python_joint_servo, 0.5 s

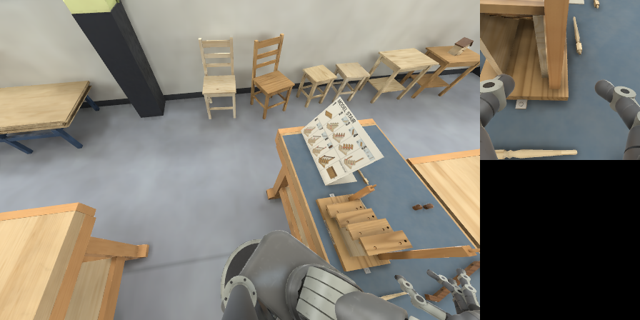R joints 83 47 9 108 22 81 -86, 358 -326 150, 60 60 -53, 71 -70 0, 97, tips 0 -67 176, 30 125 157, 0 53 178, -30 125 157. Torso joints 872. Base. Camera -6 199 867, 42 33 -84, 62 -78 0
arm.servo_j([1.443, 0.817, 0.162, 1.893, 0.378, 1.413, -1.509])
arm.gripper.move(0.097)
arm.move_thumb(0.000, -0.067, 0.176)
arm.move_index(0.030, 0.125, 0.157)
arm.move_middle(0.000, 0.053, 0.178)
arm.move_ring(-0.030, 0.125, 0.157)
torso.move(0.872)
base.move(0.000, 0.000, 0.000)

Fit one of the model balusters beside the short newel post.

arm.servo_j([1.235, 0.616, 0.031, 2.053, 0.522, 1.011, -1.211])
arm.gripper.move(0.058)
arm.move_thumb(0.000, -0.049, 0.176)
arm.move_index(0.030, 0.125, 0.156)
arm.move_middle(0.000, 0.030, 0.160)
